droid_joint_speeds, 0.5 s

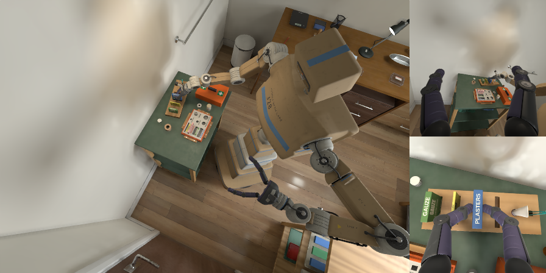R joints 20 18 -1 69 -5 -55 119, 535 -454 884, 53 -25 -81, -41 -91 0, 13, tips 0 -15 145, 0 14 146. L joints 54 109 -63 142 10 13 -159, 358 258 1345, 65 -75 -7, -68 -63 37, 126, tips 0 75 146, 0 -74 147. Torso joints 647. Base. Camera 550 333 2075, -11 -34 -94, -97 22 4

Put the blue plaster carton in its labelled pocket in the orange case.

[-0.15, -0.09, 0.52, 0.48, -1.00, -0.14, -0.04, 1.00, 0.000, 0.000, 0.000, 0.000, 0.000, 0.000, 0.00, 0.00, 0.00, 0.00, 0.00, 0.00, 0.00, 0.00, 0.000, 0.000, 0.000, 0.000, 0.000, 0.000, -0.001, 0.000, 0.000, 0.000]
